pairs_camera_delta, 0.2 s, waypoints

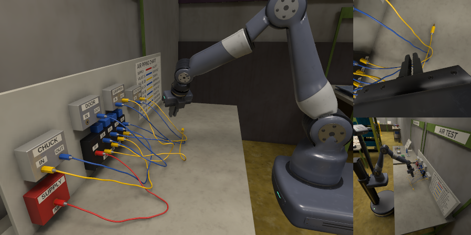R -17 -17 896, -20 65 73, 91 -15 39, 7. Base. Camera 458, 0 -93 -37

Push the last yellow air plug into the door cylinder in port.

position x=+34 y=+9 z=+53 rotation rx=+0.2 ry=+10.4 rz=+3.5 grip=+1 | base forward=+0 left=+0 turn_left=+0.0
